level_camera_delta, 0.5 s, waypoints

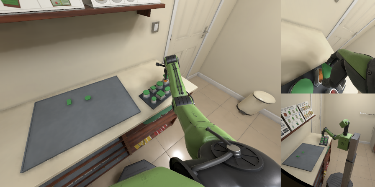R 217 495 642, 4 100 -2, 34 0 94, 44, tips 13 17 124, 24 75 125, 6 76 126, -10 44 55. Base. Head -18 48. Camera 592, 0 74 67, 100 0 0

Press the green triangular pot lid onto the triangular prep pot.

R504523497500502500485t504533491i498483496m500483495r500500500 B500500500 E501500
